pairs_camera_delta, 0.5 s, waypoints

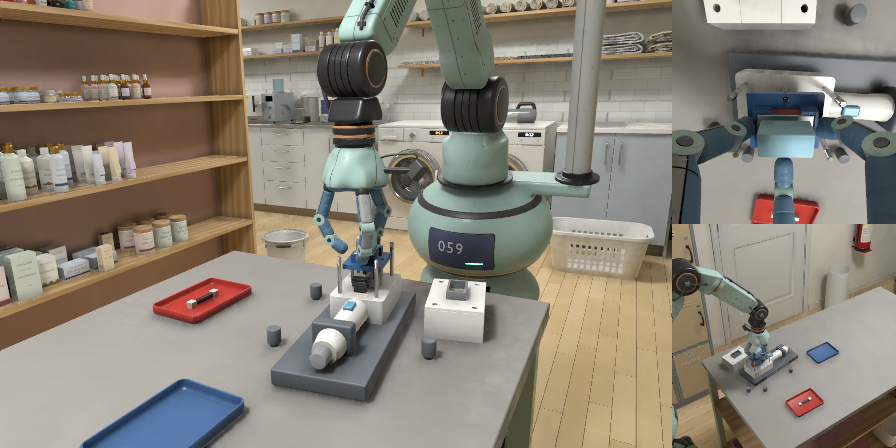R 30 34 757, 3 97 24, -73 19 -66, 46, tips 0 -35 146, 31 20 146, -18 10 142. Base. Camera 1145, -3 -97 -26

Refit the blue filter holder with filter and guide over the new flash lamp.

position x=+0 y=+7 z=+3 rotation rx=+0.1 ry=+2.0 rz=+0.5 grip=-15 thumb thumb_x=+0 thumb_y=+12 thumb_z=-3 index index_x=-10 index_y=-16 index_z=-4 middle middle_x=+1 middle_y=+0 middle_z=+0 | base forward=+0 left=+0 turn_left=+0.0
